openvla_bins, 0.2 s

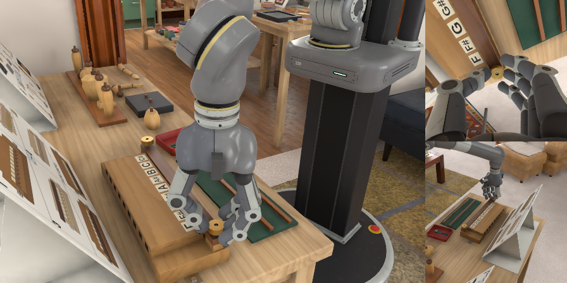R 4 124 605, -1 88 48, 100 1 1, 21, tips 0 -21 175, 30 16 176, 0 23 178, -30 15 176. Camera 476, 1 -88 -48

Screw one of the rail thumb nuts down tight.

128 127 129 128 200 167 10 128 128 128 128 127 128 128 128 128 128 128 128
